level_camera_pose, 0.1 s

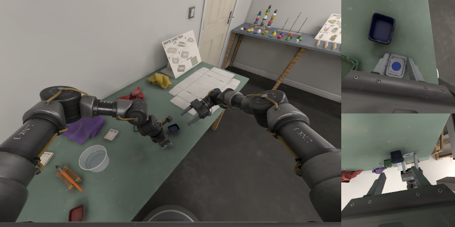R 86 564 468, -81 43 -41, 45 0 -89, 70. L -15 622 360, 37 91 19, 45 0 -89, 50. Base. Head 0 48. Camera 641, 0 74 67, 100 0 0
R521641367419543459545500411070 L496656340537591519545500411050 B500500500 E500500

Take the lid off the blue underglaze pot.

L496656340537591519545500411070
